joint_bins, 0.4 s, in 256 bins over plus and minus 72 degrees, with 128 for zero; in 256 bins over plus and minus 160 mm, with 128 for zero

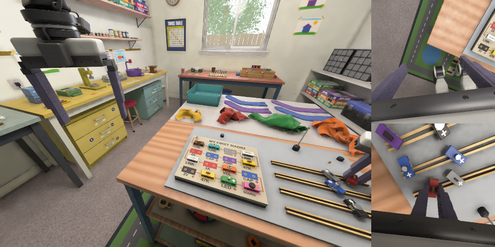R joints 90 108 -83 93 -91 90 -134, 286 -650 42, 10 -6 -99, 87 49 6, 19. L joints 139 19 -121 70 -44 97 -140, 487 147 277, 0 0 -100, 0 -100 0, 128. Torso joints 199. Base. Camera 157 -20 430, 83 -19 -53, -22 -97 0

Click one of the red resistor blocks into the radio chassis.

132 120 143 137 129 150 154 0 128 128 128 128 128 128 128 255 128 128 128 128
